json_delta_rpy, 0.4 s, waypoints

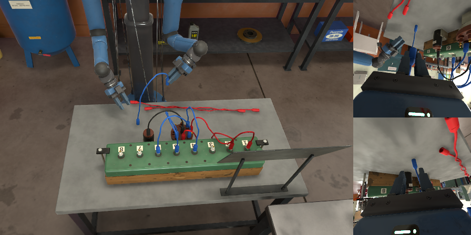R 443 -50 901, 44 49 -76, -76 65 -2, 36. L 383 189 1043, 37 -68 -63, 87 49 0, 18. Base. Camera 1398 157 2038, -61 5 -79, 2 100 5

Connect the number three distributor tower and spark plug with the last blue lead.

{"right": {"position": {"x": 36.4, "y": 51.3, "z": -55.8}, "rotation": {"roll": -2.9, "pitch": -2.5, "yaw": 4.3}}, "left": {"position": {"x": 0.2, "y": 0.1, "z": 0.0}, "rotation": {"roll": -0.1, "pitch": 0.0, "yaw": 0.0}, "grip": 0.00}}
